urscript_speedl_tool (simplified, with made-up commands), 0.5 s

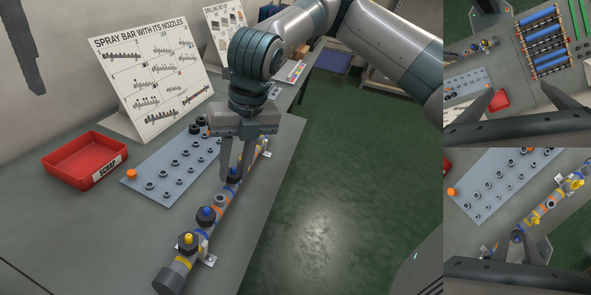R 64 382 400, 0 100 0, 98 0 22, 33. L -258 151 238, 0 100 0, -63 0 -78, 128. Base. Camera 470, 6 61 79, 99 -10 0

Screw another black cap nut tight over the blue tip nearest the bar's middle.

right: speedl(in_tool([-0.002, 0.001, 0.000, 0.00, 0.00, 0.22]), a=5)
right: rq_move(159)
left: speedl(in_tool([0.000, 0.000, 0.000, 0.00, 0.00, 0.00]), a=5)
left: rq_move(0)
set_base([0.000, 0.000, 0.000])
